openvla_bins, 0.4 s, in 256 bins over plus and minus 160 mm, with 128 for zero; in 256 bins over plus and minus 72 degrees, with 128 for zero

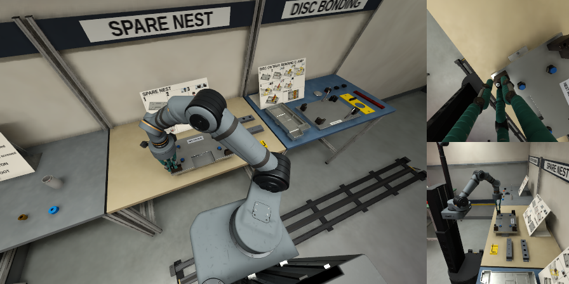R -209 122 767, 0 62 79, -52 -67 53, 24. Base. Head -17 52. Camera 783, 0 -62 -78

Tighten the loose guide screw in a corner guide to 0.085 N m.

130 98 91 128 119 117 119 128 128 128 128 128
